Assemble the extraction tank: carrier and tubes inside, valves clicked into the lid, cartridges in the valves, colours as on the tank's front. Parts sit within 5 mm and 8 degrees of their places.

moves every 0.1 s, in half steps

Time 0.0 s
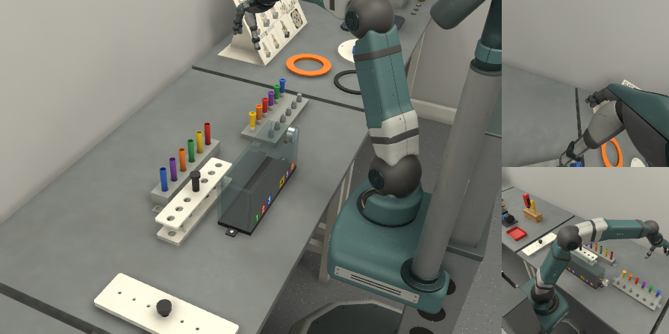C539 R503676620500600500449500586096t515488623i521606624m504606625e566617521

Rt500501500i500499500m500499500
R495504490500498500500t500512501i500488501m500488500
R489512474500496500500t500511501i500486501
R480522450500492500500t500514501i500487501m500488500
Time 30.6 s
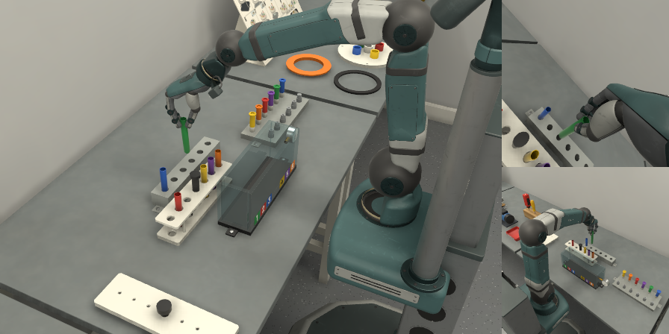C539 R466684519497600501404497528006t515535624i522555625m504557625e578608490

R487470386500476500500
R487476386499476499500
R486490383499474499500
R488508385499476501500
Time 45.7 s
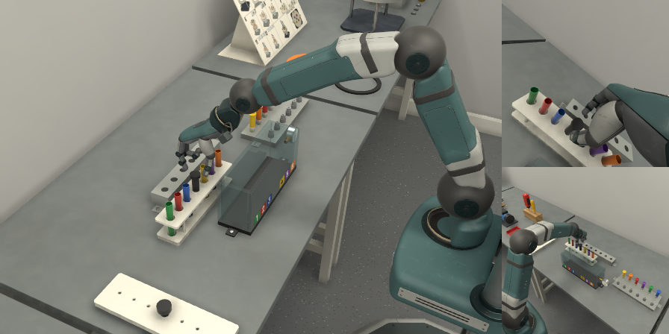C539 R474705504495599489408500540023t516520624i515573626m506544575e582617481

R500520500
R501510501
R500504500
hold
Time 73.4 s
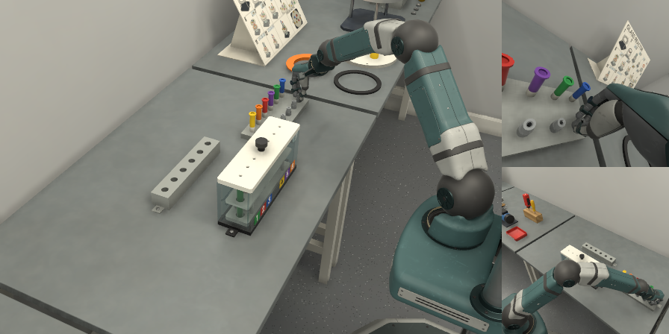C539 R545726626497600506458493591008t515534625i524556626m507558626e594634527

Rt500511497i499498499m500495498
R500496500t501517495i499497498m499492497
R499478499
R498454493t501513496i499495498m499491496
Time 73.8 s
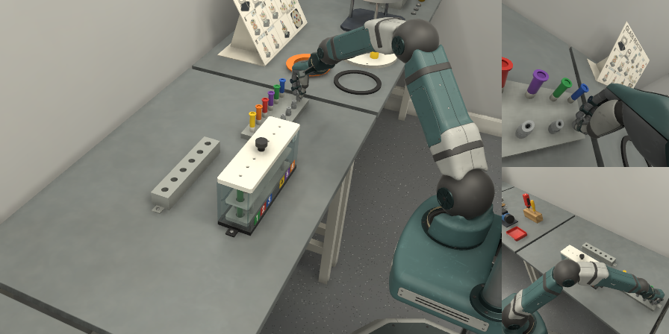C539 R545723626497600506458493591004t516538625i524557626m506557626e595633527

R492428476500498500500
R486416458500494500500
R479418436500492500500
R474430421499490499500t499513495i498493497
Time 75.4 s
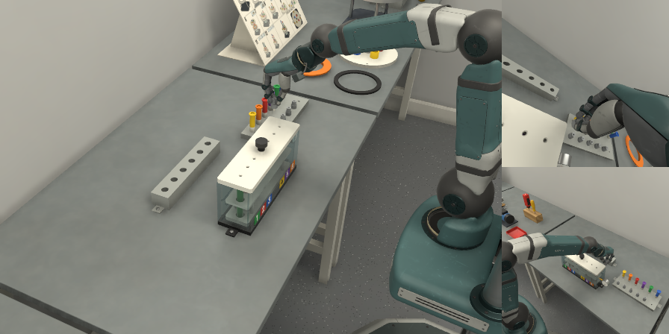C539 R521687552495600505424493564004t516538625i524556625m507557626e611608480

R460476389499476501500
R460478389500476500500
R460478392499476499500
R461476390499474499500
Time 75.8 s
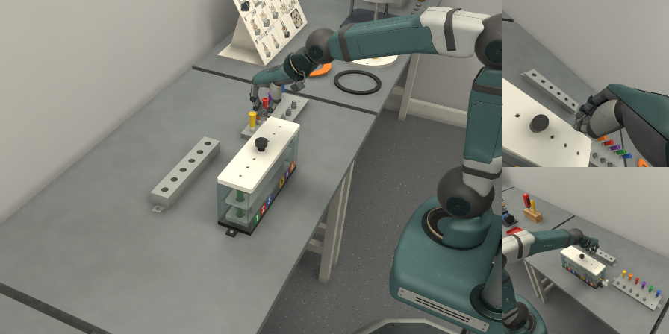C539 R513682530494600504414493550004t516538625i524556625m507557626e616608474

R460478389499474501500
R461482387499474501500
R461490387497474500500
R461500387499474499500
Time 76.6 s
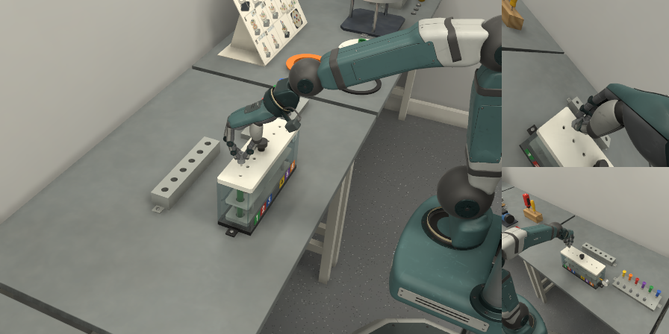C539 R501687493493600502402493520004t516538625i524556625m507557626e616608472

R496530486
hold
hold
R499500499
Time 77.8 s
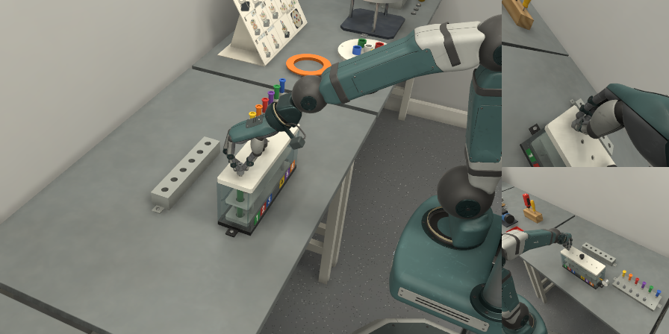C539 R501693492489599507402488513003t515538625i524556625m507557626e615608472

R503532500
R503534500
R501534499t501517494
hold
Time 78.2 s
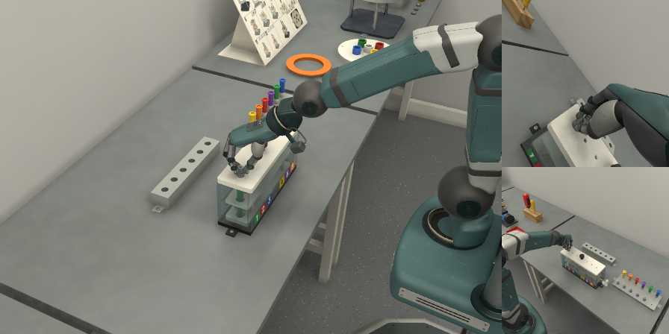C539 R501695492487599507402486513004t515537625i524555625m507556625e614608473

hold
R500510500t501513496i499495498m499493498
R500498500t500505499i500498500m500498500
R500494500t500499500i500501500m500501500
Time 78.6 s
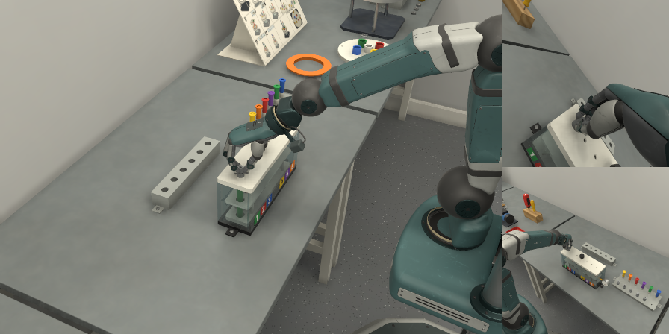C539 R501694491489599507402488513004t515537625i524556625m506557625e614608472

R501492501t500497500i500503500m500503499
R502474507500502500500t500495500i500505500m500505499
R505454521500506500500t500490499i500511499m500511499
R516452552500514500500t500492499m500508500
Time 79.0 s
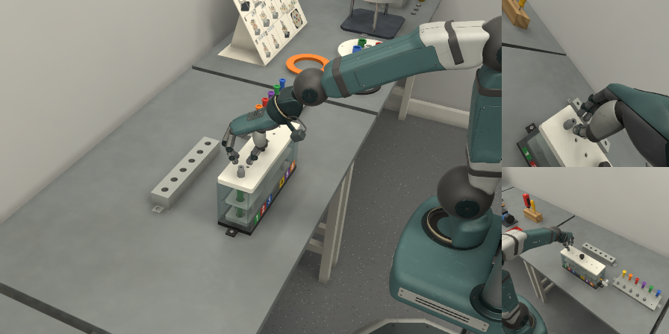C539 R502688495489599507402488516020t516529625i524564625m506565624e617608472

R524462581499522499500i500505500m500504501
R533482602499526499500t500499500
R533500610499528499500
R535510614499528499500
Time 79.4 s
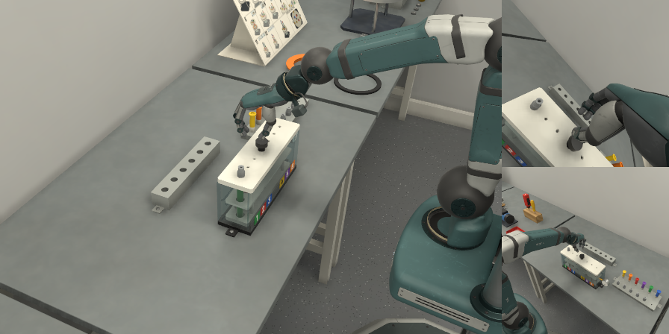C539 R508685515491599507407489535025t515527624i524567625m506567626e619608472

R535516614500528500500
R536518616500528500500
R536518616499528499500
R538518617499528499500
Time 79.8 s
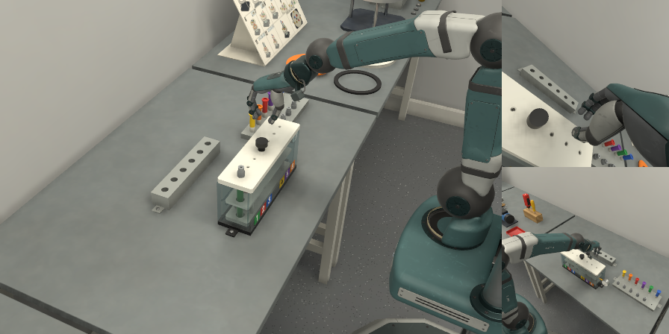C539 R515688538493600507416490553025t516527624i524567625m506567626e615608475

R537518614500526500500
R539518615500524500500
R538516617500524500500
R538518617500524500500
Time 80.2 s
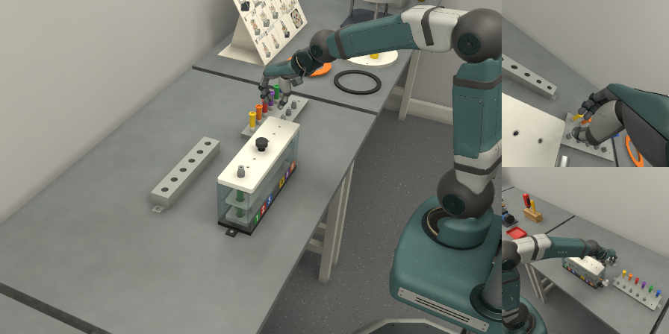C539 R522691561494600507427491568025t516527624i524567625m506567626e609609482

R537518614500522500500
R539520613499522499500
R539524613499522499500
R537530611500520500500
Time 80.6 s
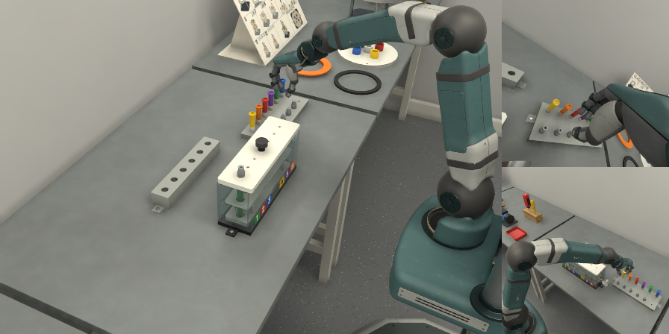C539 R529696583496600506438493578025t516527624i524567625m506567626e603612493

R536536610500518500500
R536542607500518500500
R534552603500516500500
R531564592501514501500
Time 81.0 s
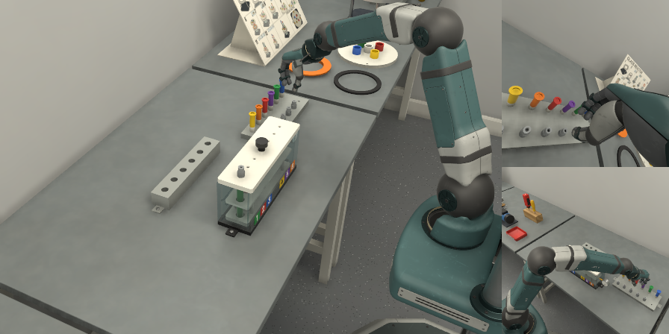C539 R536705605497600506448494585025t516527624i524567625m506567626e598619507

R527576581501512501500
R522582560500508500500
R513580539500506500500
R508564521
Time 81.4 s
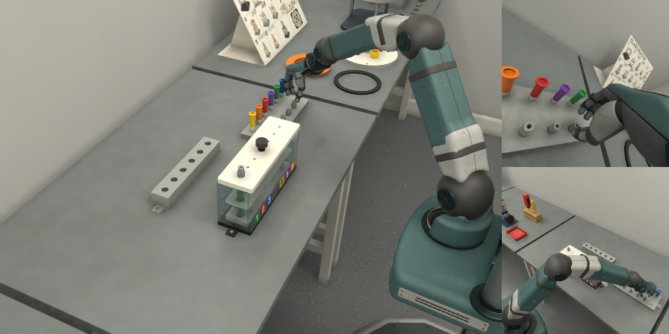C539 R540721616497600505454494588025t516527624i524567625m506567626e595627520

R503546508
R501524501
hold
hold
R500500500
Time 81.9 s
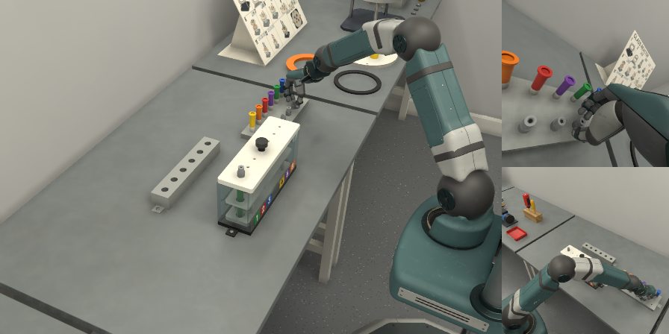C539 R540726616497600506454493588025t516527624i524567625m506567626e594630522

Rt500505500i500495500m500494500
hold
Rt500505500i499495500m500494500
Rt499504500i499495500m500494500
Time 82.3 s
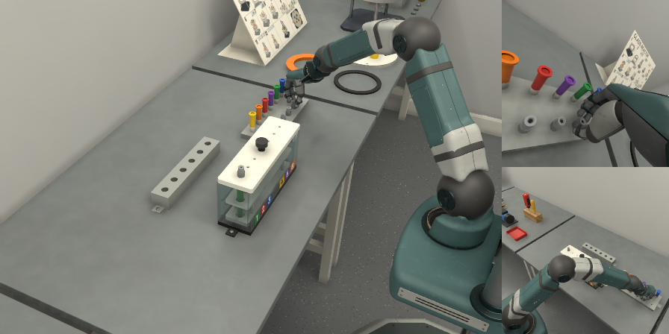C539 R540726616497600506454493588015t516531624i524562625m506561626e594630522

Rt499504500i500495500m500494500
Rt500504500i500495500m500494499
Rt500500499i500495500m500499499
Rt500499500i500495500
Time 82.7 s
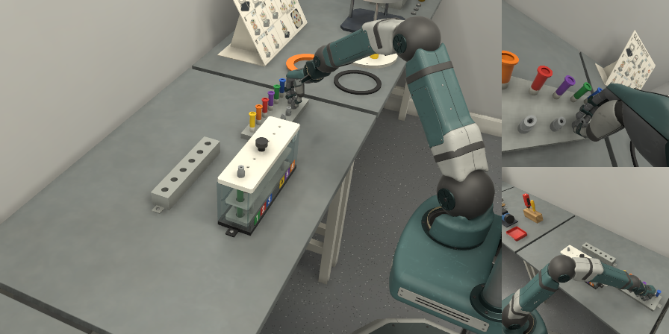C539 R540726616497600506454493588008t515533624i524556626m506557626e593630522

Ri500494500
Rt500504499i500499499m500498499
Rt501511497i499498498m500495498
Rt501513496i499498498m500494498
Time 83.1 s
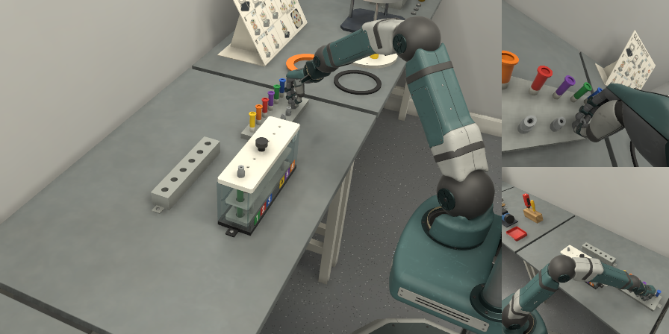C539 R540726616497600506454493588006t515535624i524554625m507557625e593630522

R500496500
R500478500t501510497i499496498m499493497
R498456496t501509497m499492496
R495432482500498500500
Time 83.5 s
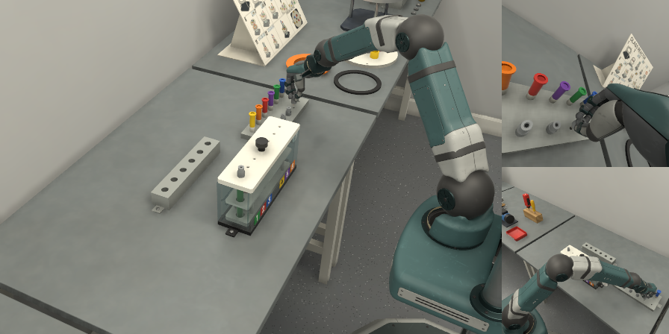C539 R540720616497600506453493588005t515536624i524554625m506557626e594628521

R491418465500496500500
R484420443500492500500
R478430426500490500500
R473444414499488499500i498495499
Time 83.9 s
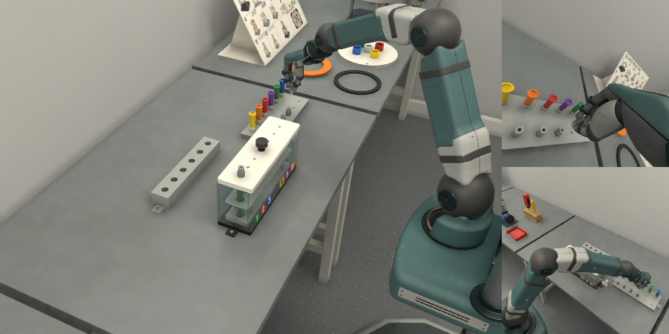C539 R537705605496600506449493586005t516536624i524554625m506557626e598620509

R471452407499486499500t501511497i498494498m499492496
R469462403499484499500t501512496i498493498m499491496
R468468401500484500500t501513496
R467470398500484500500
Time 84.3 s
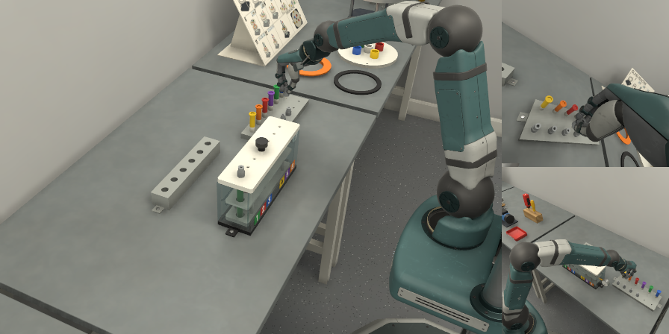C539 R530696583496600506439493579004t516536624i523554625m506556626e602613496

R466470397499482499500
R466472397499482499500
R466472397497482500500
R466472397499480501500
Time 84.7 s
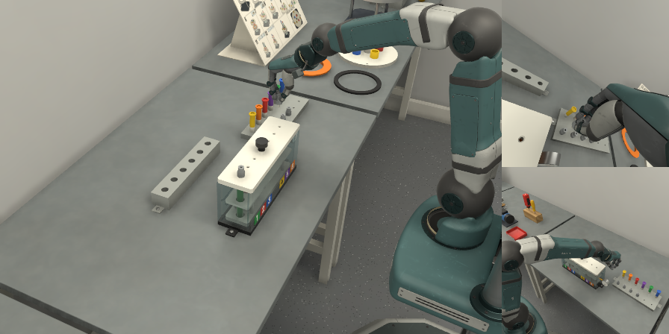C539 R524690561495600505429493570004t516536624i523554625m506557626e608609484

R466472397500478500500
R464472396499478499500
R464472396497478500500
R464472396497478500500
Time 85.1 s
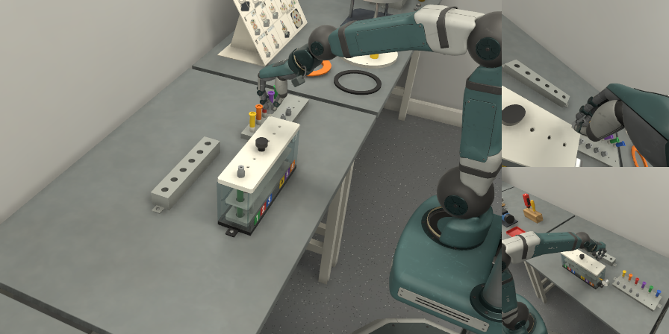C539 R517684540495600505418493557004t516536624i523554625m506557626e614608476

R464472396500476500500
R466474394500476500500t500512496m500491495
R466478391499476499500
R464486393499474499500
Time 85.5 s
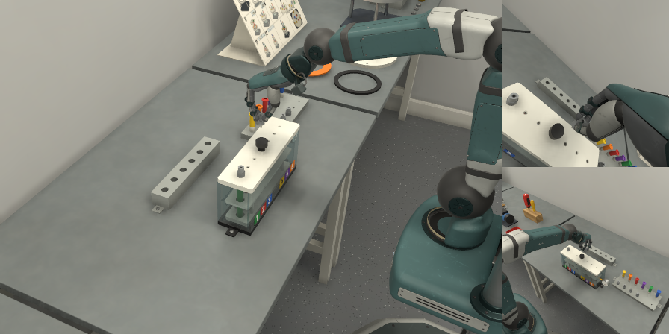C539 R511679519495600503409494542004t516536624i523554625m506557626e619608472

R464498393500474500500
R469524403499478501500
R473546419499482501500
R482552449499488499500
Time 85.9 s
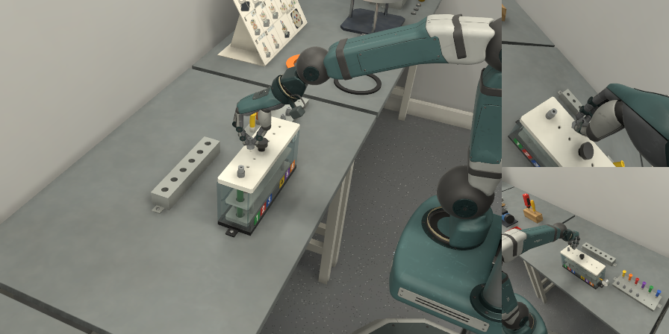C539 R505685502494600503404493528004t515536624i523554625m506557626e619608472

R491548474
R498530490t499510497i499494498m500492496
R498510496t498507498i499495498m500493496
hold
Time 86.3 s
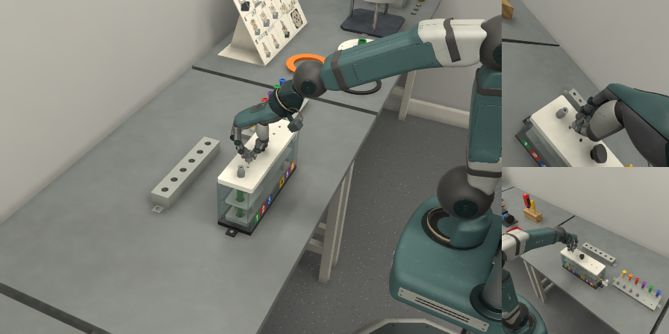C539 R505690500494600502404494527005t514535624i524554625m506557626e616608472

Ri499496498
R499500499501498501500t501509498
R500504497507492507500
R503506494513488512500
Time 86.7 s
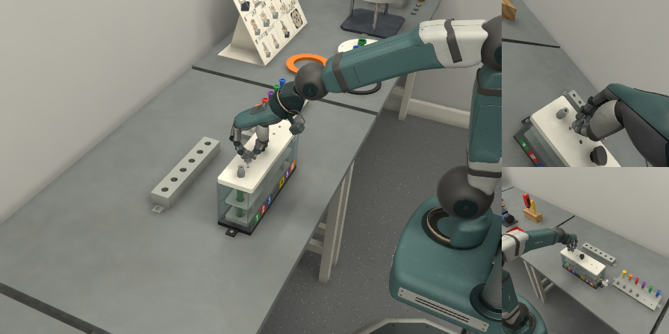C539 R504690500492600504403492524005t514535624i523553625m506557625e617608472

R504506496510490509500
R501508499
R500510500
R500514500
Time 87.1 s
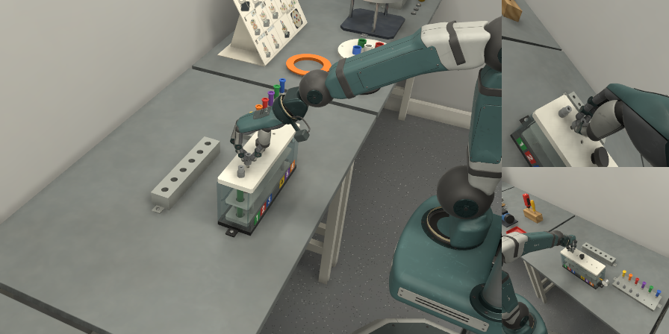C539 R505692499488599508403487519005t514535624i523554625m506557625e618608472

R500518500
R500526500
R500530500t501511496m500492496
R500530500t502513496i499496499m500491496
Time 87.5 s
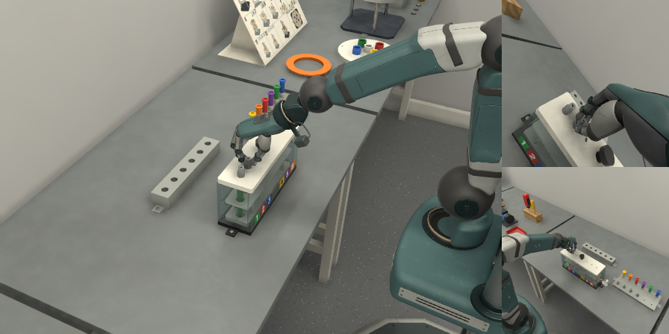C539 R505695499487599509403486519005t514535624i523553625m506557625e616608472

R500524500t502514495i499495498m499490495
Rt503512496m499492497
hold
Rt503512496
R499520501t502507498i499497499m500495498
R499508501t501502500i500499500m500498500
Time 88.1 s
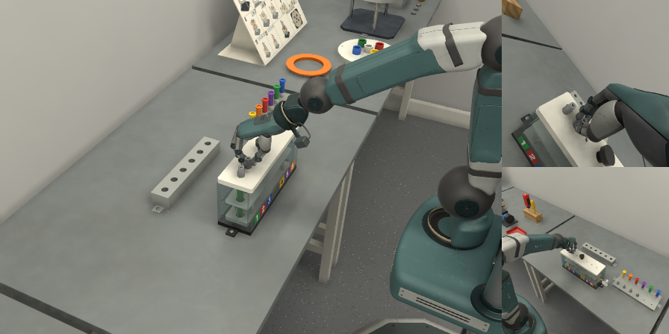C539 R505695499487599509403486519005t514536623i524554625m506557625e616608472

R500496500t500499500i500501500m500501500
R500494500t500497500i500503500m500503500
R499490501t500495500i500505500m500506500
R502474507500502500500t501491500i501512500m500509499
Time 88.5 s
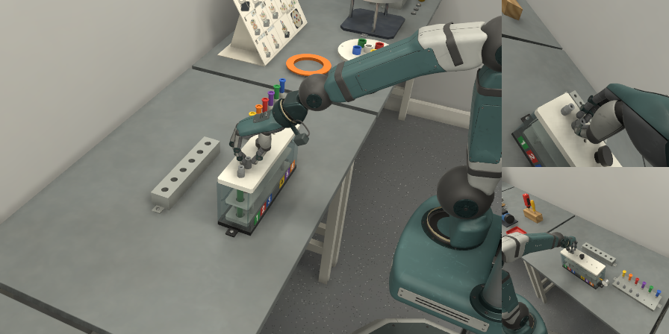C539 R505693500488599508403487520013t514532624i524558625m506562626e617608472

R505458518500504500500t501494501i500510501m500507500
R514454547500512500500
R520464577499520499500m500501500
R527482596499526499500
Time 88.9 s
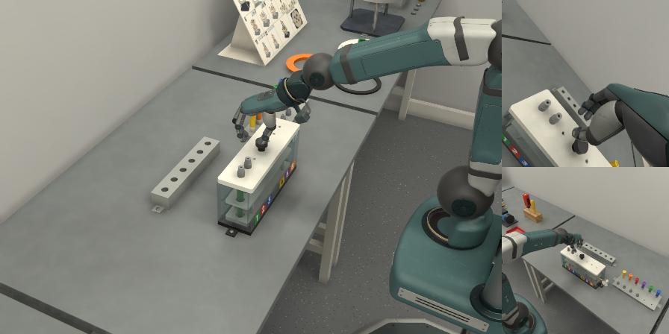C539 R508685511489599509405487530025t515527625i524567626m506567625e620608471

R530500605499528499500
R532510609499528499500
R530516610499528499500
R532518612499526499500
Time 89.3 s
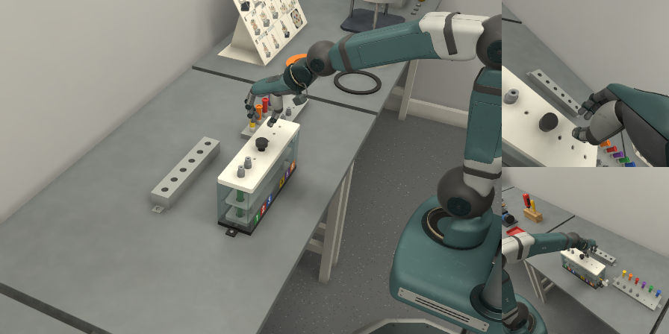C539 R514687532492599508413489548025t515527625i524567626m506567625e617608473

R533518610499526499500
R533520610499526499500
R533520610500524500500
R533520610500524500500
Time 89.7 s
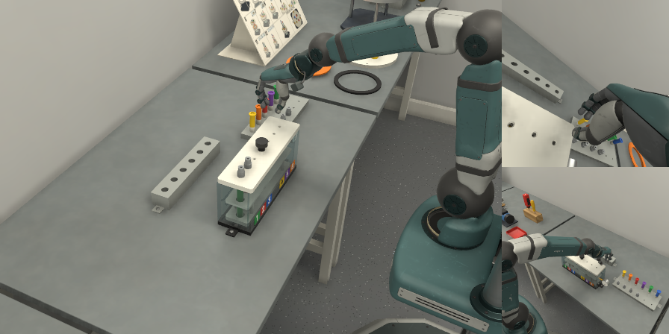C539 R520691554494599508423490563025t515527625i524567626m506567625e610608480

R534522611499524499500
R533524610499522499500
R533526607500520500500
R534532606500520500500
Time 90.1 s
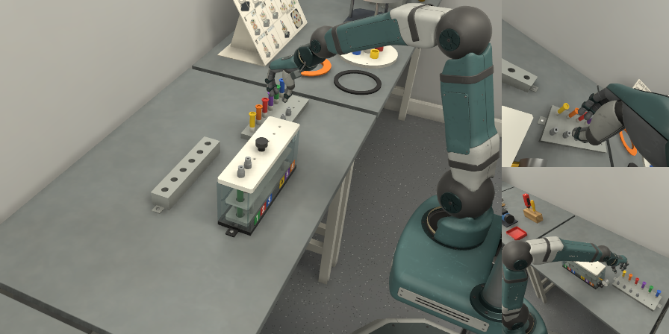C539 R526696576496600507434492575025t515527625i524567626m506567625e604611490

R533538604499520501500
R531546600499518501500
R528554595500516500500
R526568585500514500500
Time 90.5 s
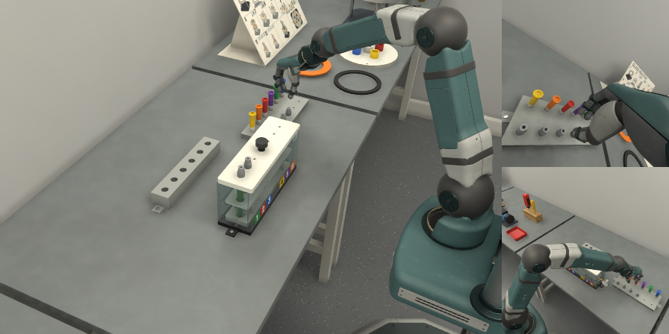C539 R532706596496600506444493583025t515527625i524567626m506567625e598617503

R522578574500512500500
R517578553500508500500
R513572533
R508560515500502500500
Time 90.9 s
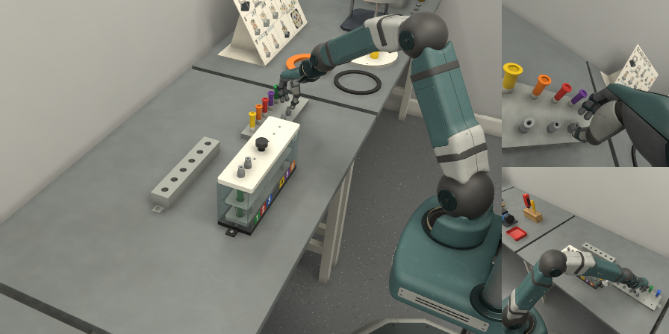C539 R535722606497600506448493585025t515527625i524567626m506567625e594624515

R505544507
R501524501
R500508500501500501500
hold
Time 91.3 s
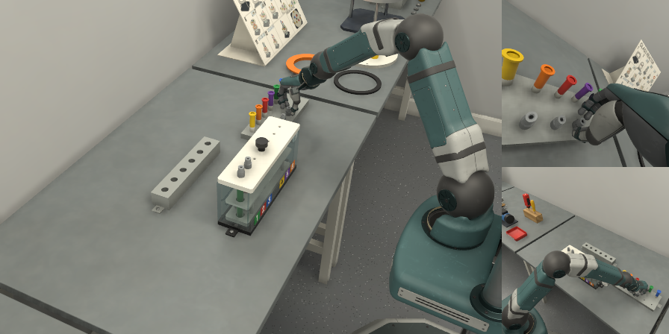C539 R535726606496600506449493586025t515527625i524567626m506567625e593626517

hold
Rt501506500i500494500m500495500
hold
Rt500506499i500493499m500495500
Rt500505500i500493500m500495500
